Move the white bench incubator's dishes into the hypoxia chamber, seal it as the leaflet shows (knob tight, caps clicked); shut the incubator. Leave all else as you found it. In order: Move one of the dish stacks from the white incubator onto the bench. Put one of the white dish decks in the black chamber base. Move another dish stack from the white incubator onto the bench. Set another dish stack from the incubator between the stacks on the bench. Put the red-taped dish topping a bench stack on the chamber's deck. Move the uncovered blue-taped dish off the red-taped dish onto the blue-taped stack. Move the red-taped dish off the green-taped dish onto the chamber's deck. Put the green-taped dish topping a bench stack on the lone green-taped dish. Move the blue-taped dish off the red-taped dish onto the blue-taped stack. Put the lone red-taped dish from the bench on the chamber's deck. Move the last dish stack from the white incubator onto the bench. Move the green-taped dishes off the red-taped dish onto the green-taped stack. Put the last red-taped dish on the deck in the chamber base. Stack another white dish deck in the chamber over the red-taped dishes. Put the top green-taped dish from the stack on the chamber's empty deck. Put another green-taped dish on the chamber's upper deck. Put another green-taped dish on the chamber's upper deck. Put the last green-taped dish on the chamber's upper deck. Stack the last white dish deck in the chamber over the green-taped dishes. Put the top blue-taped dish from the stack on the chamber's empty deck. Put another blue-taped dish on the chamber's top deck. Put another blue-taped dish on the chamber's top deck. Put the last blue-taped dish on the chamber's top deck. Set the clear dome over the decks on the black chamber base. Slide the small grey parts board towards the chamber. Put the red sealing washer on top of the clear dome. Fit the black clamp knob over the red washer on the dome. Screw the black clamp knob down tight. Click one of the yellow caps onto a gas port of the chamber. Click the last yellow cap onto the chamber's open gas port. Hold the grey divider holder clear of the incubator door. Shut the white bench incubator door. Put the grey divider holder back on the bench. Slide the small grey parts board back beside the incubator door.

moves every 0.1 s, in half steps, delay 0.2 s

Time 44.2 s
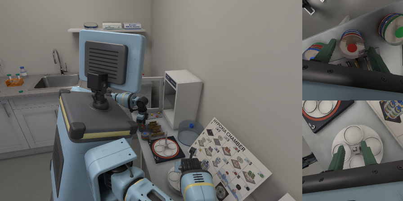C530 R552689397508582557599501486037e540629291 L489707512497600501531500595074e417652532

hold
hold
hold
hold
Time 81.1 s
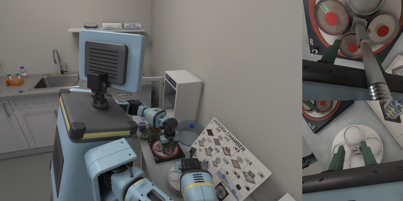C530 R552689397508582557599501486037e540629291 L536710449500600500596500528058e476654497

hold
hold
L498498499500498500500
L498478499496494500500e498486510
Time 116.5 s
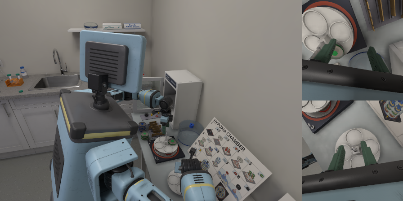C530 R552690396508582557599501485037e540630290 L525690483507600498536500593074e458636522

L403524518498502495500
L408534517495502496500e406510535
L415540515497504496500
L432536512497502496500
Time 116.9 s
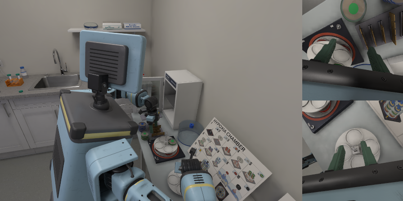C530 R552690396508582557599501485037e540630290 L507695486510599496538500593074e438638531

L452530508499502497500
L473518505
L490508502
hold
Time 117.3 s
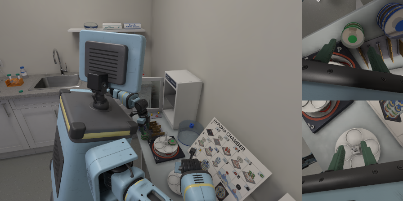C530 R552690396508582557599501485037e540629290 L495701488513599495539500592074e426640534

L500500500498500499500
hold
hold
L501516498
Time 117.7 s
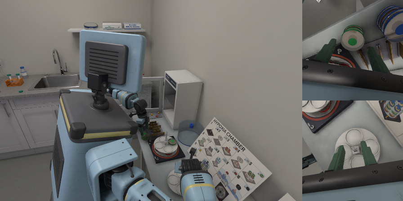C530 R552690396508582557599501485037e540629290 L495701488513599494539500592074e425640534

L501532498
L500532500
L500522500
L500512500
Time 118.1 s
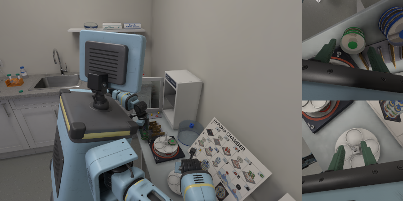C530 R552690396508582557599501485037e540629290 L495706488513599494540500592074e425643534

hold
hold
L500500500500500500480
hold
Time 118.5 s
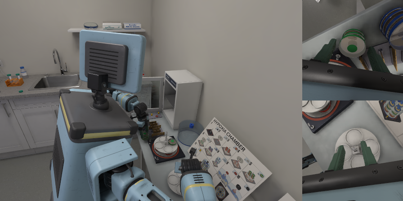C530 R552690396508582557599501485037e540629290 L495707488513599494540500592074e425644534

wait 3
L500500500500500500495
hold
hold
L504486495
L510472487
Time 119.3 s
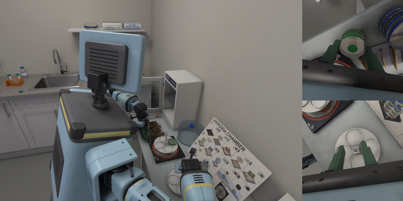C530 R552690396508582557599501485037e540629290 L495707488513599494539500592058e425644534

L523464471
L535464454
L546468440e578490479
L553474430
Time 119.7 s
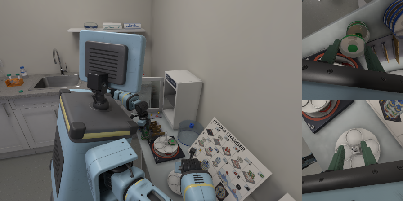C530 R552690396508582557599501485037e540629290 L501700480513599494539500592058e432642532

L557484425
L556490427
L550496435500500500500
L543498447
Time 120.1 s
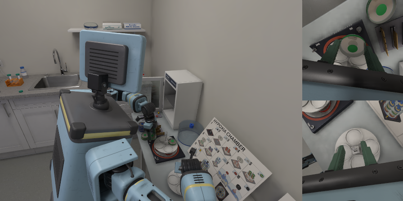C530 R552690396508582557599501485037e540630290 L512697467513599494539500592058e451642525

L531500462
L522500473
L509500486
L503500495
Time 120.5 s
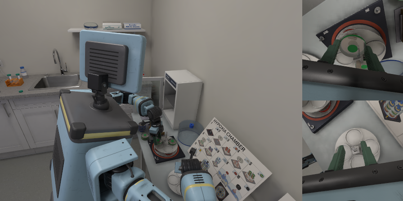C530 R552690396508582557599501485037e540630290 L520697458513599494539500592058e461643518

hold
hold
L504510502
L508518502e504502497
L507522499
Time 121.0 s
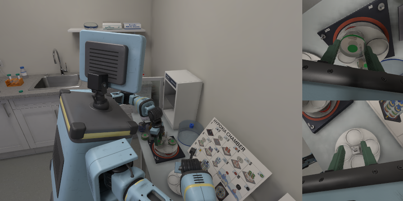C530 R552690396508582557599501485037e540629290 L520697457513599494539500592058e462643517

L504520500
L502516501
L500512500
hold
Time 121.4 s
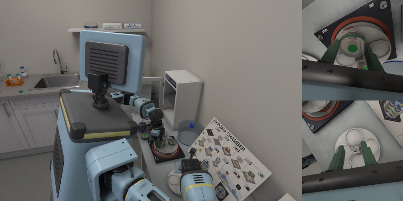C530 R552690396508582557599501485037e540630290 L521701457513599494539500592058e462645517

hold
hold
hold
L500500500499500502512
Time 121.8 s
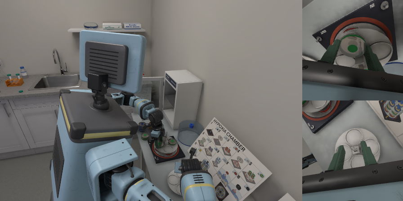C530 R552690396508582557599501485037e540630290 L521702457513599494539500592058e462645517

hold
L500500500500500500500
hold
L498492499
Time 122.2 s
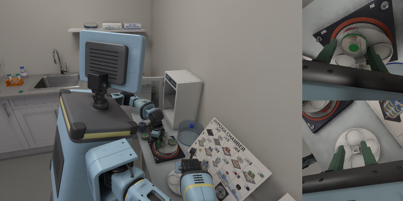C530 R552690396508582557599501485037e540630290 L521702457513599494539500592070e462645516

L496476500501502503500
L479476508503502504504
L451494519504504506500
L435510540503504508500
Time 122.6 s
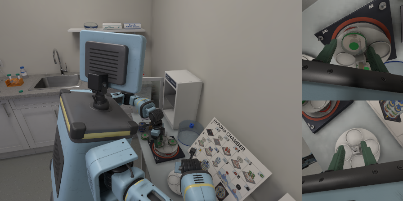C530 R552690396508582557599501485037e540630290 L518699458511599495541500591074e462643517

L438516561503506508500
L445516576503506508500e432492541
L452516579503506508500e431488538
L455514576504504506500e434490533
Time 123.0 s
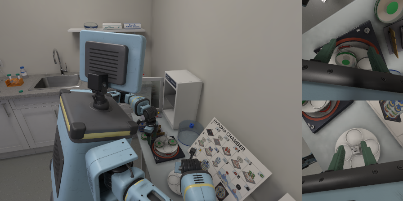C530 R552690397508582557599501485037e540630290 L506701470506600497544500590074e449643526

L460514572504504506500e439492527
L467510560504504506500
L477508544
L486506524
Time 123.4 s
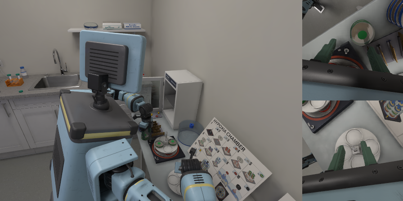C530 R552690397508582557599501485037e540630290 L497704486501600499547500588074e436641531

L494502508
hold
L500500500
hold
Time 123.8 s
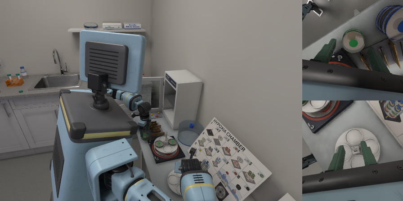C530 R552690396508582557599501485037e540630290 L495705488500600499547500588074e433641532

L502508501
L504524502
L504532502
L502528501
L502518501
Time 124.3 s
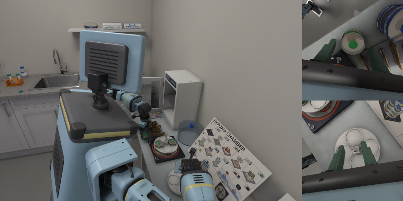C530 R552690396508582557599501485037e540630290 L496709488500600499547500588074e434643532

L500508500
hold
hold
L500500500500500500480
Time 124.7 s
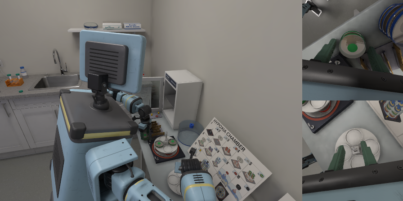C530 R552690396508582557599501485037e540630290 L496711488500600499547500588074e434644532

hold
hold
hold
hold
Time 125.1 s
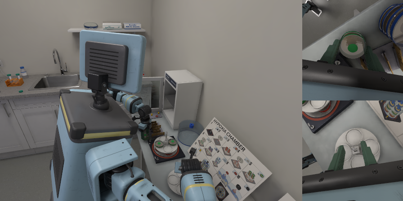C530 R552690396508582557599501485037e540630290 L496711488500600499547500588058e434644532

L500500500500500500495
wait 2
L501482498500506500500
L502464492502510501500
L506444483502516501500
L510434469500520500500
L518438447500526500500e548470487
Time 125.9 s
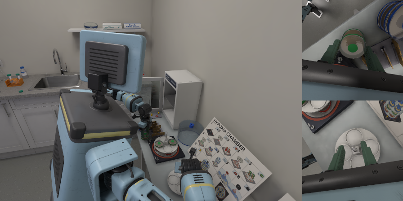C530 R552690397508582557599501485037e540630290 L496704486500600500553500585058e435641532

L526452426500530500500e571476476
L532470413500530500500e582488466
L533486407499528502500e585500456
L535492406500528500500e585502447
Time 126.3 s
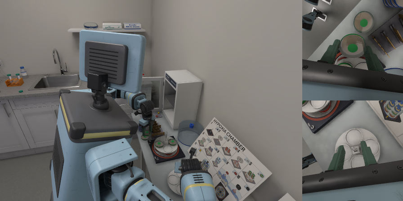C530 R552690396508582557599501485037e540630290 L502694472500600500569500572058e449637527

L537498407500528500500e583502442
L548502412498528499500e578502437
L562500425498530499500
L579500455499530497500
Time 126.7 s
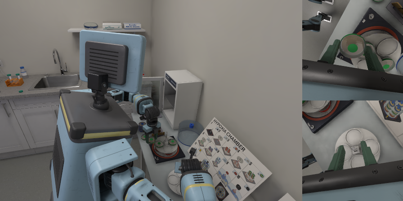C530 R552690396508582557599501485037e540630290 L511693452499600500583501556058e467637515

L589502484501530498500
L587508503501526498500
L573514510499520497500
L552516511499514497500
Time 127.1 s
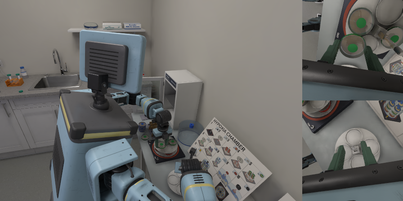C530 R552690396508582557599501485037e540630290 L528694446499600500593501537058e477636503

L533514509501510498500
L517508506
hold
hold
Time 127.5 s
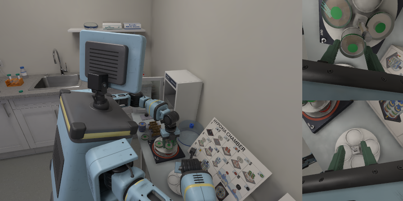C530 R552690396508582557599501485037e540630290 L536697448500600500596500529058e480638499

hold
L495510502
L492518503
L492522503
L496520503
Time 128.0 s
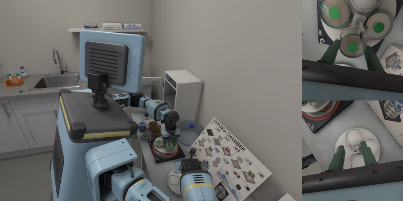C530 R552690396508582557599501485037e540630290 L536699448500600500596500529058e479639500

L497516501
L500512500
hold
hold
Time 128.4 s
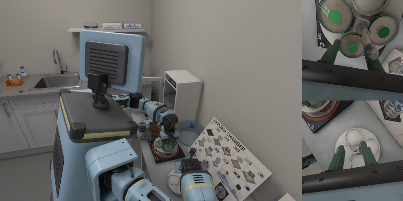C530 R552690396508582557599501485037e540630290 L535702449500600500596500529058e479641500

hold
L500500500500500500512
hold
hold
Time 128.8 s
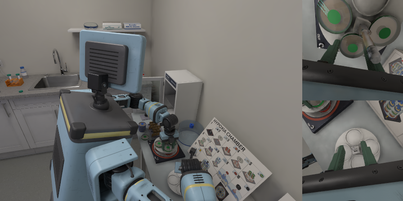C530 R552690396508582557599501485037e540630290 L535702449500600500596500529069e479641500

hold
L498490499498496499500
L496470500498490499500e498480508
L477456498498482499504
L447452491496474500500
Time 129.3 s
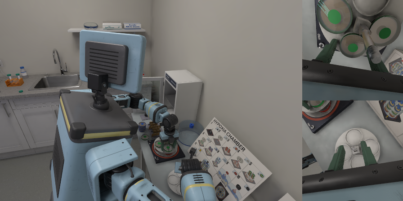C530 R552690396508582557599501485037e540630290 L535701449500600499595500531070e478639501

L424460488496470500500
L413472488496468500500
L414486499496466500500
L425496522496466498500
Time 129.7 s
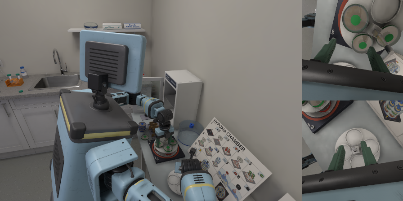C530 R552690396508582557599501485037e540630290 L521691446502600497586500552074e473637509

L441504550496466498500
L456508574496466498500e423502561
L466516586496466498500e415502559
L471528586495466497500e412510551
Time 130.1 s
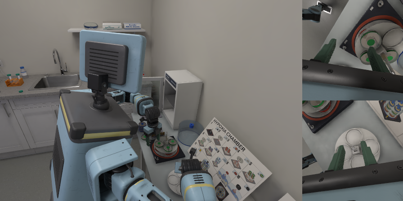C530 R552690396508582557599501485037e540630290 L508691453505600495572500569074e459638520

L472540584496466498500
L472546582497466496500
L475550577498466495500
L478550571497468496500
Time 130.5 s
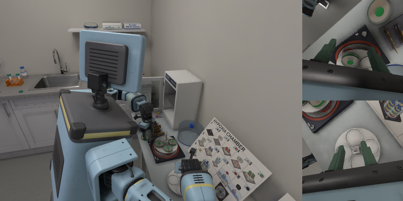C530 R552690396508582557599501485037e540630290 L501699474509599494549501587074e440641530

L480542561499474497500
L486530544501482498500
L493518525501490498500
hold
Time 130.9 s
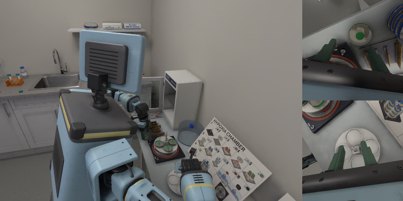C530 R552690397508582557599501485037e540630290 L496708487513599495531500595074e427644533

L499502502500498500500
hold
hold
L500516500
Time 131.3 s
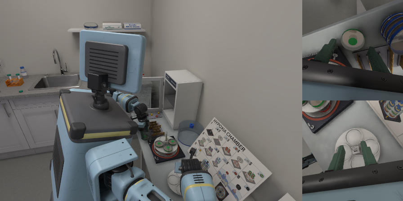C530 R552690396508582557599501485037e540630290 L496709488513599496529500596074e426645533

L498532499
L498532499
L500522500
L503512499
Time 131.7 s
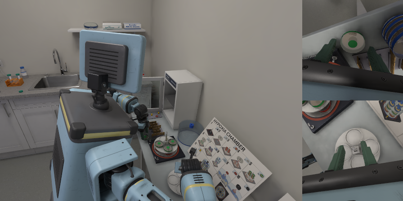C530 R552690396508582557599501485037e540630290 L495714488513599496529500596074e426647533

hold
L500500500
L500500500500500500480
hold
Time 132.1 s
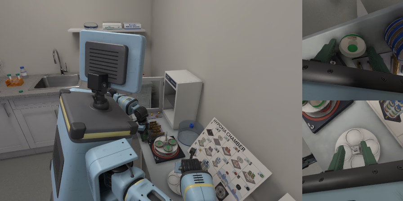C530 R552690396508582557599501485037e540630290 L496715488513599496529500596074e426648532

L500500500
hold
hold
L500500500500500500495
hold
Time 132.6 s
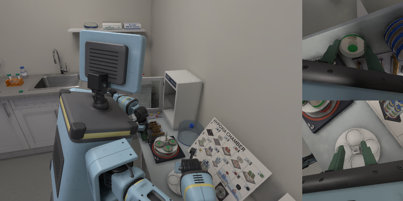C530 R552690396508582557599501485037e540630290 L496715488513599496529500596058e426648532

hold
R500518500 L500482500500510500500e500484504
R500538500 L500464500500520500500e499474506
R500548500 L500448500500528500500e498470508
R498550499e508508511 L500444500500532500500e499470506
R498550499 L508448497500534500500
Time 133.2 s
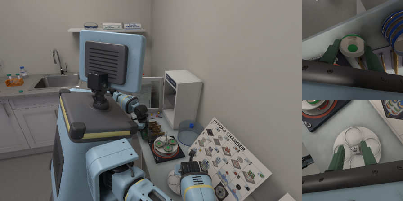C530 R552698396508582557599501485037e541631292 L496707488512599494544500590058e426643533

R500546500 L519456491500534500500
R501542498 L529472485500534500500
R500528500500500500476 L539478483500534500500
R500514500 L545486479500534500500
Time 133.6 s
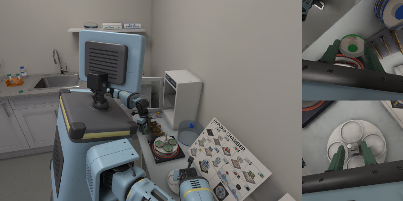C530 R552707396508582557599501485037e543634294 L501699486510599490565501576058e430639533

L548490478501534498500
L551494475501534498500
L556496475501532498500
L557500474501532498500
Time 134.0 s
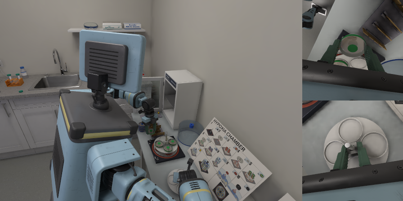C530 R552708396508582557599500485022e543634294 L511697481508599488583500556058e441639530

L558500474501534498500
L558500474500534500500e559494468
L554498475500532500500
L544498481501526498500
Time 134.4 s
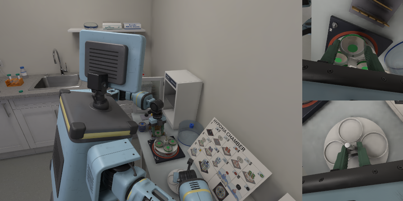C530 R552708396508582557599500485022e543634294 L524697476504599486594501534058e454639523

L531500486501518498500
L517500492501510498500
hold
hold
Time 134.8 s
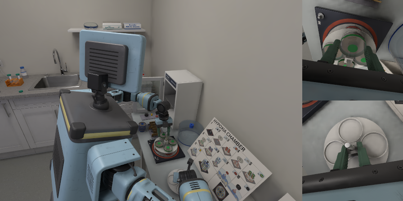C530 R552708396508582557599500485022e543634294 L529697473503599486597500523058e461639519

hold
L502510496
L501522494
L501526494
L502522496
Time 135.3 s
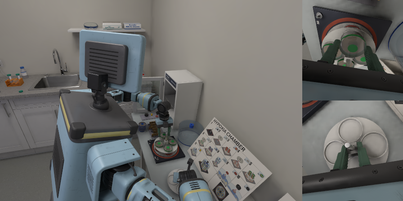C530 R552708396508582557599500485022e543634294 L530698473503599486597500523058e462640518

L501516498
L500512500
L500506500
hold
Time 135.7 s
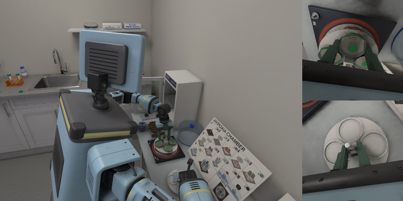C530 R552708396508582557599500485022e543634294 L530703472504599486597500523058e462642518

hold
R500482500500498500500 L500504500500500500512
R500462500500496500500 L500500500
R502446501500494500500 L496484505502490501500
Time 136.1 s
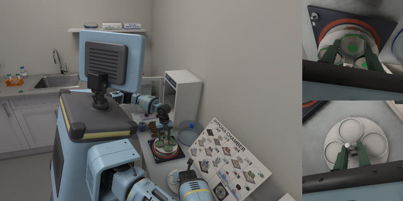C530 R552707396508582557599500486022e543634294 L530703472503599486597500523066e462642518

R502440501500492500500 L489468510504480502504
R500438500500492500500 L471476528504472502500
R499440502500492500500 L455490545504468502500e453486535
R497442505500492500500 L445498556504466502500e442488539
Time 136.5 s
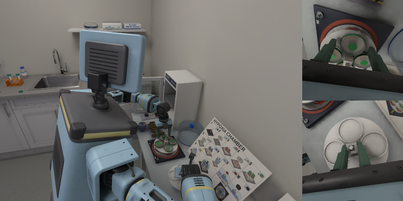C530 R552693396504582557600501491022e541630291 L525699476504599489592500538074e459640520

R495442515500490500500 L444498558505466504500
R490444540500488500500e527480532 L442500557505464504500
R482444567500488500500e545476554 L443498555503464504500
R478444580500488500500e551476570 L444500558503466504500
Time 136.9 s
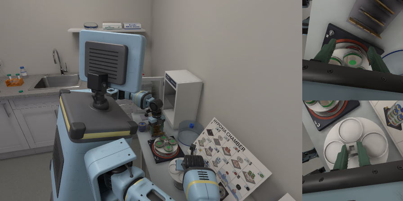C530 R551681402500582557600501499022e543627293 L513698488505600494579500561074e446638528

R476448584500486500500e549476578 L444500558504466506500
R474452587501486498500e546474586 L445498556504466506500
R474460589500486500500e542476595 L443500555502464505500
R474468594502486501500e536480598 L445498556503464504500
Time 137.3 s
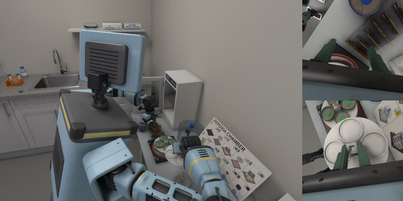C530 R546671418495582557600500508022e554621311 L503698499503600497563500577074e432636533

R470478596502486501500e529484602 L446498554502468505500
R469490598501486498500e523490606 L457498544502474505500
R472498597501486498500e515492604 L469498532501480503500
R475508592502488501500 L483502517
